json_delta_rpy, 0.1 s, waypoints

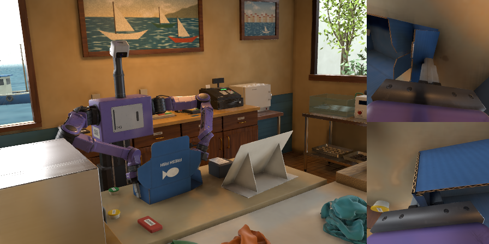R 436 -107 23, 34 -1 -94, -4 100 -3, 14. L 432 241 64, 1 -45 -89, -3 89 -45, 0. Base. Camera 1896 -822 726, -81 55 -20, 57 82 -5

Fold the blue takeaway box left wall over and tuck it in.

{"right": {"position": {"x": 0.8, "y": -0.8, "z": -7.9}, "rotation": {"roll": -0.8, "pitch": -0.3, "yaw": 0.1}, "grip": 0.13}, "left": {"position": {"x": 0.9, "y": -35.9, "z": 25.2}, "rotation": {"roll": 1.2, "pitch": 0.2, "yaw": -0.2}, "grip": 0.36}}
